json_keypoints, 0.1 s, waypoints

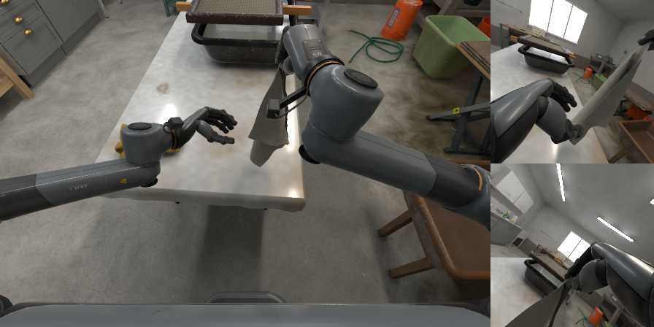R 565 -79 1136, 70 13 -70, 69 12 71, 0, tips 14 41 124, 24 51 125, 6 50 125, -13 48 121. L 533 42 957, 2 -85 -53, -100 0 -4, 37, tips 17 -20 123, 26 -74 125, 6 -74 125, -15 -74 121. Base. Head 0 55. Camera 122 0 1394, 57 0 -82, 0 -100 0
{"right": {"points": [480.7, -93.8, 1220.2, 558.1, -79.8, 1129.0, 571.9, -77.4, 1143.3], "thumb": [13.7, 40.6, 124.0], "index": [23.8, 50.9, 125.1], "middle": [5.6, 49.7, 125.4], "ring": [-12.6, 47.8, 121.3]}, "left": {"points": [529.8, 143.2, 1020.7, 504.1, 41.6, 955.6, 561.3, 41.7, 958.0], "thumb": [16.5, -20.1, 123.3], "index": [26.0, -73.7, 124.7], "middle": [5.6, -73.8, 124.7], "ring": [-15.0, -73.9, 120.9]}, "base": [0.0, 0.0, 0.000], "head": [0.001, 0.959]}

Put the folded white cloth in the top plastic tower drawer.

{"right": {"points": [479.8, -93.0, 1219.6, 557.9, -79.7, 1128.9, 571.9, -77.3, 1143.6], "thumb": [21.5, 76.1, 106.2], "index": [21.8, 28.5, 114.2], "middle": [5.6, 37.5, 118.4], "ring": [-13.0, 47.8, 121.3]}, "left": {"points": [533.9, 136.7, 1011.3, 504.1, 29.6, 957.7, 562.1, 29.0, 958.0], "thumb": [16.5, -19.3, 123.5], "index": [25.8, -73.9, 124.7], "middle": [5.6, -73.4, 123.8], "ring": [-15.5, -75.1, 120.9]}, "base": [-0.4, 0.0, 0.001], "head": [0.003, 0.959]}
